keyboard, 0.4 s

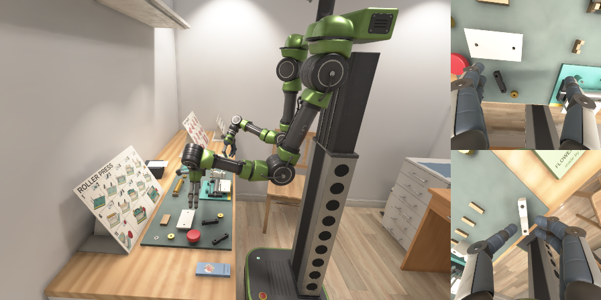R 43 581 1359, -1 100 1, 71 0 71, 28, tips 0 -23 145, 12 22 146, -12 22 146. L -112 552 833, 0 100 1, 4 -1 100, 126, tips 0 75 146, 12 -74 147, -12 -74 147. Base. Camera 1510, 1 37 93, 100 -3 0

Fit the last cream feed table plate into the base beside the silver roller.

L> a34 f31 s45 x1
